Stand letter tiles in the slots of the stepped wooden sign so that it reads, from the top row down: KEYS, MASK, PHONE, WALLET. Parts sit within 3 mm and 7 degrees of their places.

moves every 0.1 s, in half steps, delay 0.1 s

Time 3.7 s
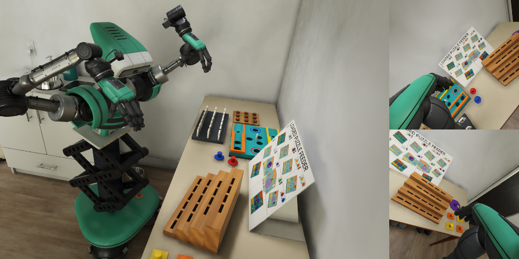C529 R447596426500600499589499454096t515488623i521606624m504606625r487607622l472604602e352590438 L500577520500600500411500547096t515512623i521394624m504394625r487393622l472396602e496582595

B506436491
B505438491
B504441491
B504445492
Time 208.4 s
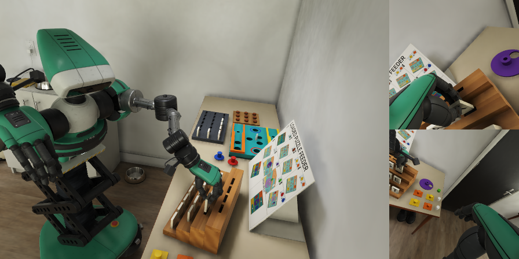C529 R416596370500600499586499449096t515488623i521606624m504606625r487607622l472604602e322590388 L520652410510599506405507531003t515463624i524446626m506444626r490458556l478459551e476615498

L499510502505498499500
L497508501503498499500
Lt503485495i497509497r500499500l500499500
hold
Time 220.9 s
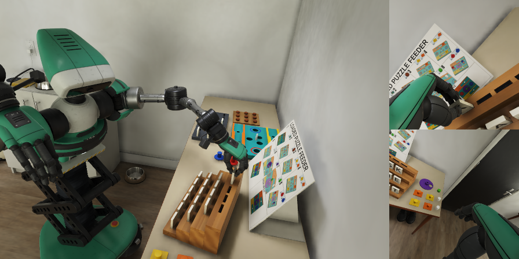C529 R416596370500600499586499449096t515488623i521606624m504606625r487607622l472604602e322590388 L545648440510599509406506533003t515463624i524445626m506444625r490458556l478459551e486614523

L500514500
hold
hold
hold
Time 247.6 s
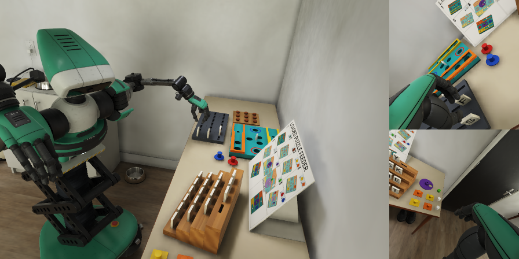C529 R416596371500600499586499449096t515488623i521606624m504606625r487607622l472604602e322590388 L516659563509599508402507519019t515470624i523436625m507436625r490460566l478461560e419630610

L498548515
L498526503
L500506500
hold
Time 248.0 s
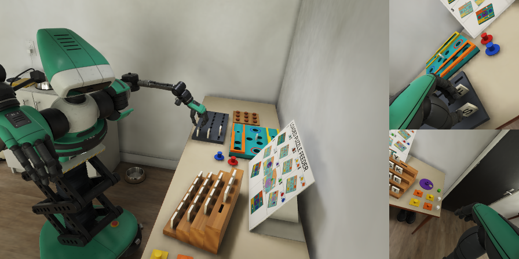C529 R416596370500600499586499449096t515488623i521606624m504606625r487607622l472604602e322590388 L515666565509599508402507518019t515470624i523436625m507436625r490460566l478461560e416630610

hold
L500512500
L500528500t500498500i500503500m500503500
L500534500502500501500t500495500i500505500m500505500
L500532500i500505500m500505500
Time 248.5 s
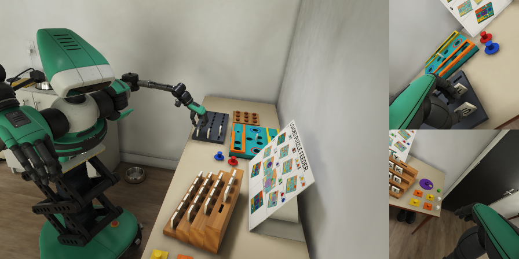C529 R416596370500600499586499449096t515488623i521606624m504606625r487607622l472604602e322590388 L515670565509599508402507518017t515469624i523438626m507438625r490460566l478461560e416629611

L500522500t500496500i500506500m500505500
L500512500t500496500i500505500m500505500e501508498
Lt500496500i500506500m500505500
Lt500501500
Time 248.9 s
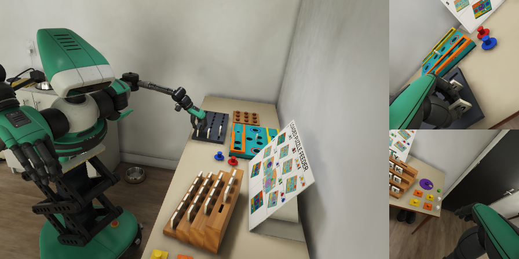C529 R416596370500600499586499449096t515488623i521606624m504606625r487607622l472604602e322590388 L515674565508599509402507518006t515465625i524444626m507444626r490460566l478461560e416630610

Lt501495498i499503498m499502498r500500499
Lt502488496i499504498m499504498r500500497l501500497
Lt502483494i499505497m499505497
Lt502485495r500500497
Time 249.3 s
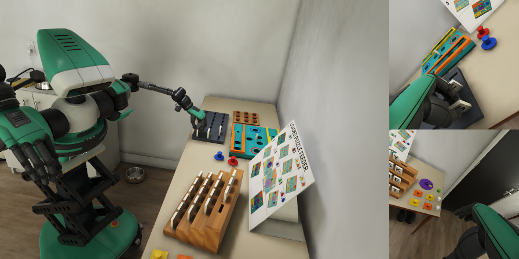C529 R416596370500600499586499449096t515488623i521606624m504606625r487607622l472604602e322590388 L515674565508599509402507518004t515464624i524445625m506445625r490460564l479461558e416630610

Li498507497m500507496r500500497l501499497
Lm500507497
L500496500m500506497r500500497l500500498
L500476500r500499497l500500498
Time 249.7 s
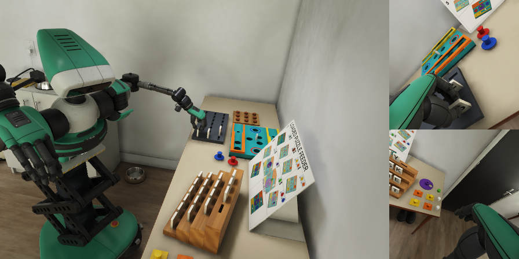C529 R416596370500600499586499449096t515488623i521606624m504606625r487607622l472604602e322590388 L515674565508599509402507518003t515463624i523445625m506445625r490460561l479460555e416630610

L499452497
L500426488r500499497l500499498
L502412476
L505422447e555494497
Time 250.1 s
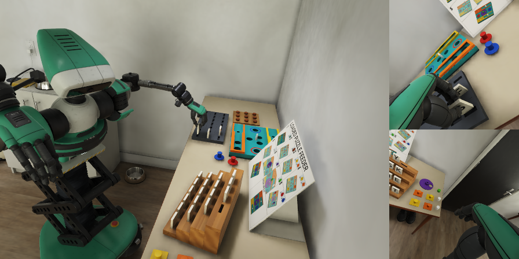C529 R416596371500600499586499449096t515488623i521606624m504606625r487607622l472604602e322590388 L515662563509599509402507518003t515463624i523445625m506445625r490459558l478460552e419629610

L509444417500502500500t501486495r500499499l500499499e576496493
L510460399
L509466392500502500500
L509470392500502500500
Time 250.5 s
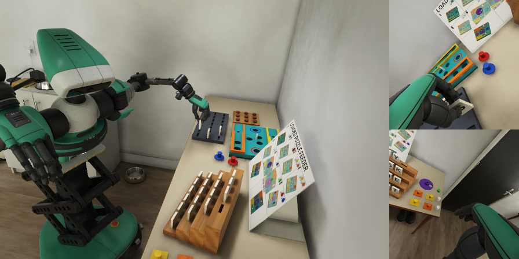C529 R416596371500600499586499449096t515488623i521606624m504606625r487607622l472604602e322590388 L517650546509599509402507519003t515463624i523445625m506445625r490458557l478458551e437626607

L510472390500504500500
L510474390
L509474392500504500500
L509474392
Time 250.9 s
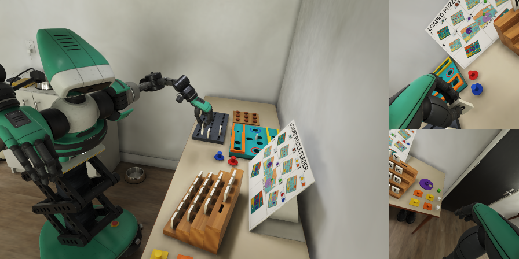C529 R416596371500600499586499449096t515488623i521606624m504606625r487607622l472604602e322590388 L519645522509599509403507521003t515463624i523445625m506445625r490458556l478458551e459622596

L510474390499504497500
L510476390499504497500e575478419
L510478390500504500500e565472415
L510476390500504500500
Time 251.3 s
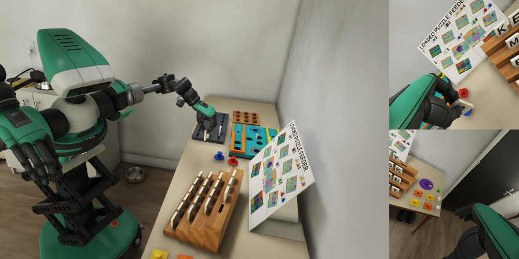C529 R416596370500600499586499449096t515488623i521606624m504606625r487607622l472604602e322590388 L522640499509599508403507524003t515463624i523445625m506445625r490458556l478458551e475617578

L510478390499504497500
L509480392499504497500
L509482392498504499500
L510484390498506499500
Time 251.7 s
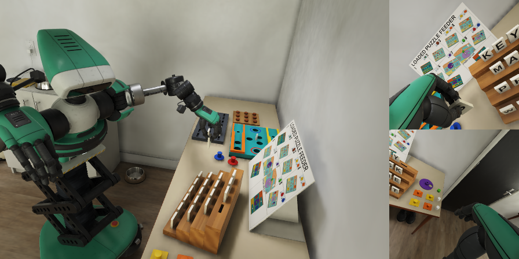C529 R416596370500600499586499449096t515488623i521606624m504606625r487607622l472604602e322590388 L524635475510599508404507527003t515463624i523445625m506445625r490458556l478458551e485613556

L511484389e515482398
L511484389499504497500e506478397
L510484390499504497500e498480395
L510488390e490486393
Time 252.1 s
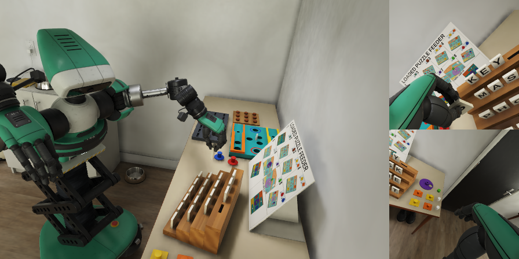C529 R416596370500600499586499449096t515488623i521606624m504606625r487607622l472604602e322590388 L526632451510599508405507530003t515463624i523445625m506445625r490458556l478458551e486608534

L513486390497504498500e482484392
L513490390
L512490391
L512492400499502497500
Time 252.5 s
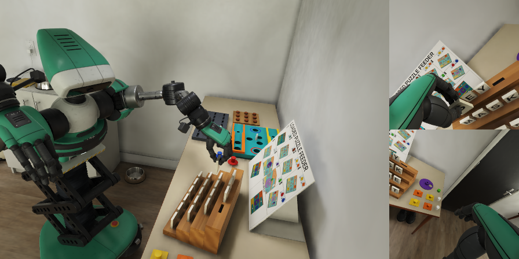C529 R416596370500600499586499449096t515488623i521606624m504606625r487607622l472604602e322590388 L529630428510599507405507532003t515463624i523445625m506445625r490458556l478458551e480606509

L511492409
L509512424
L507542440
L509562461
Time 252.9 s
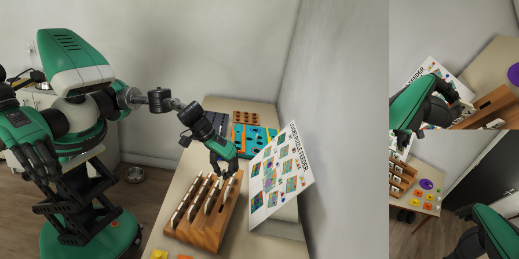C529 R416596370500600499586499449096t515488623i521606624m504606625r487607622l472604602e322590388 L530632410509599507406507532003t515463624i523445625m506445625r490458556l478458551e466607488

L508564482
L506550497
L503524502
hold
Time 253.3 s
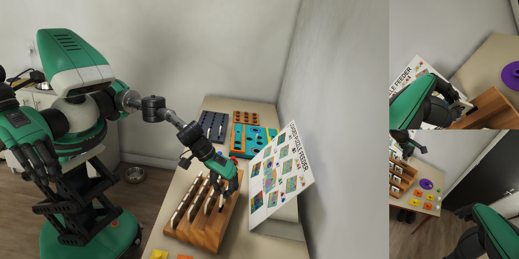C529 R416596370500600499586500449096t515488623i521606624m504606625r487607622l472604602e322590388 L531643406510599507406507532003t515463624i523445625m506445625r490458556l478458551e467612487

hold
hold
L500510500500506500500t500487496i499507498r500499499
L501520498502510501500
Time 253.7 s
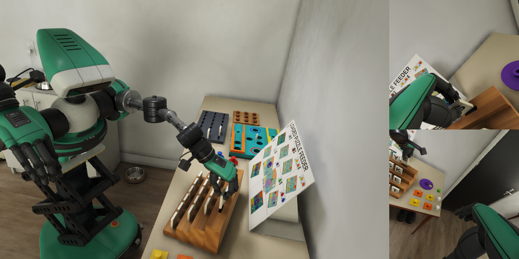C529 R416596370500600499586499449096t515488623i521606624m504606625r487607622l472604602e322590388 L531643406511599507406508533003t515463624i523445625m506445625r490458556l478458551e467612488

L500520500
L500514500
L500512500
L498514499
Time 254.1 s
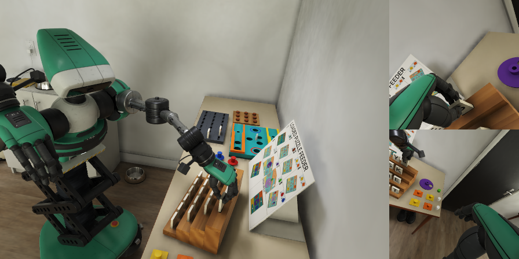C529 R416596370500600499586499449096t515488623i521606624m504606625r487607622l472604602e322590388 L531648406511599507407507536003t514463624i524446626m506445625r490457556l478458551e469614489

L500514500
L500514500
L499508502
hold
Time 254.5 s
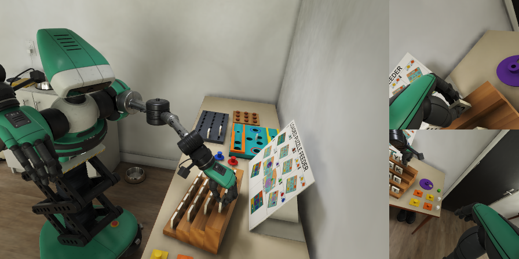C529 R416596370500600499586499449096t515488623i521606624m504606625r487607622l472604602e322590388 L531651405511599507407507536003t514463624i524446626m506445625r490457556l478458551e469616489

L500502500
hold
hold
L497500501t501490497i499505498m499505498
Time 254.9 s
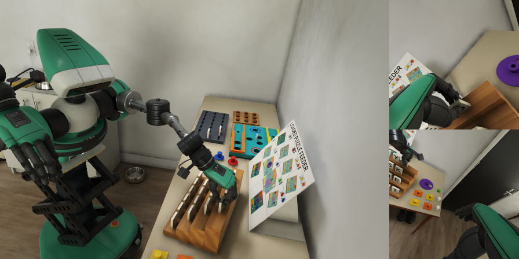C529 R416596370500600499586499449096t515488623i521606624m504606625r487607622l472604602e322590388 L531651406511599507407507536003t514463624i524446626m506445625r490457556l478458551e469616489

Lt500496499i500502499m500502499
Lt500501500i500499500m500499500
Lt500501500i500499500
Lt500502500i500498500m500498500
L500498500t500502500i500498500m500497500
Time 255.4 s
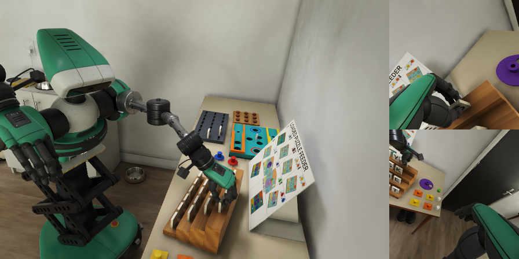C529 R416596370500600499586499449096t515488623i521606624m504606625r487607622l472604602e322590388 L531651406511599507407507536007t514465624i524444626m506443625r490457556l478458551e470616489

L500482500t500503500i500497500
L499460502t500502500i500496500m500497500r500501502l500501501
L496432502t501507500i500492500m500493500r500503503l500501503
L492416502t501511500i500487500m500488500r500502506
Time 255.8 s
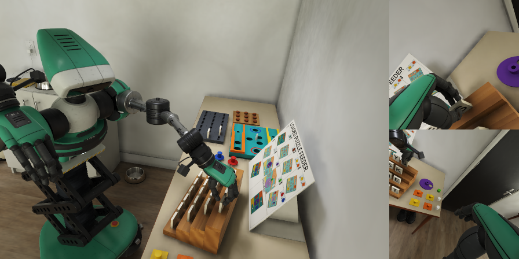C529 R416596370500600499586499449096t515488623i521606624m504606625r487607622l472604602e322590388 L531645406510599507407507536013t514468624i524440626m506440625r490458557l478459552e468612488

L471412506t501516500i500484500m500484500r500501504l501502506e489452503
L446424510t500517500i500483500m500483500l501500503e512456528
L426446515i500487500m500487500r500500502l500500503
L416468518t500507500r500500502l500500502
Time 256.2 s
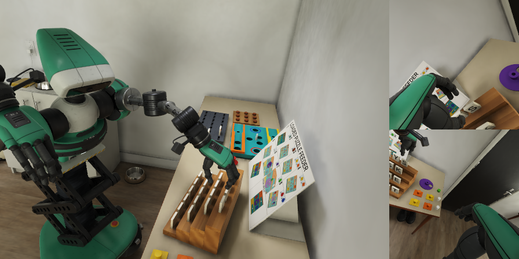C529 R416596370500600499586499449096t515488623i521606624m504606625r487607622l472604602e322590388 L523628407511599507407508537051t515486625i524420626m506420625r490460562l479460557e469604492

L425482517r500500502l500501503
L445488512r500500502l501500501
L469494505r500500502l501500501
L489498503r500500502
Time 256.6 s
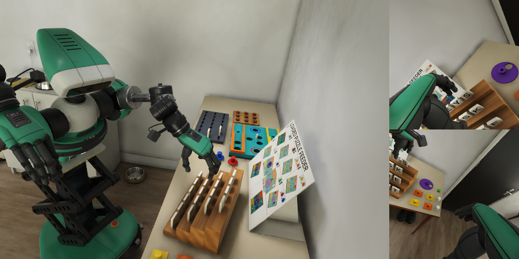C529 R416596370500600499586499449096t515488623i521606624m504606625r487607622l472604602e322590388 L509624410511599507407508537060t515491625i524416626m506416625r490460564l479461559e472602497

hold
hold
hold
hold
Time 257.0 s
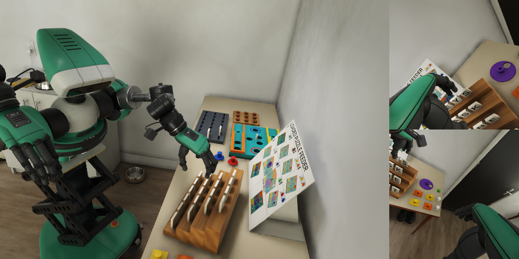C529 R416596370500600499586499449096t515488623i521606624m504606625r487607622l472604602e322590388 L509624410511599507407507537060t515491625i524416626m506416625r490460566l479461560e472602497

hold
hold
hold
hold
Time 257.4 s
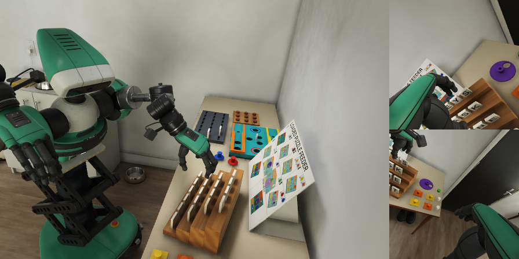C529 R416596370500600499586499449096t515488623i521606624m504606625r487607622l472604602e322590388 L508624410511599507407507537060t515491625i524416626m506416625r490460566l479461560e472602497

hold
hold
hold
hold
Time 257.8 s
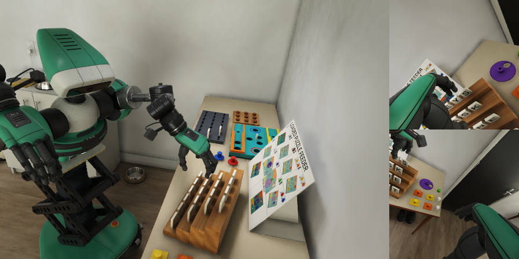C529 R416596370500600499586499449096t515488623i521606624m504606625r487607622l472604602e322590388 L508624410511599507407507537060t515491625i524416626m506416625r490460566l479461560e472602497

done
